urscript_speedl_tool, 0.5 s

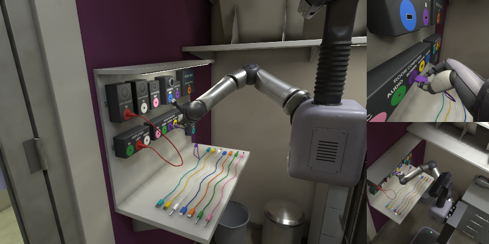R -43 309 944, -66 67 33, 43 -2 90, 6, tips 14 26 105, 13 52 106, 6 37 54, -8 36 48. Base. Camera 534, -1 30 96, 100 4 0

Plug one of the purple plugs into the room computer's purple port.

speedl(in_tool([0.004, 0.001, 0.004, 0.01, 0.00, 0.01]), a=5)
rq_move(255)
set_thumb([-0.001, 0.003, -0.001])
set_index([0.000, -0.004, -0.002])
set_middle([0.000, 0.000, 0.000])
set_ring([0.000, 0.000, 0.000])
set_base([0.000, 0.000, 0.000])
